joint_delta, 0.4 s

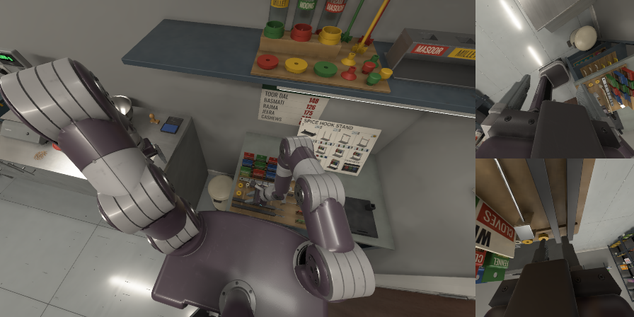R joints -19 79 15 100 -56 -41 161, 330 35 74, 0 58 -82, -100 0 0, 29. L joints 50 5 24 118 0 33 -1, 254 424 391, 0 1 -100, 76 -65 0, 94. Torso joints 967. Base. Camera 9 20 978, 52 12 -85, 24 -97 0

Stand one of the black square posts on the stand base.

R497507500493504503501500 L501501500500501500499500 B500500500
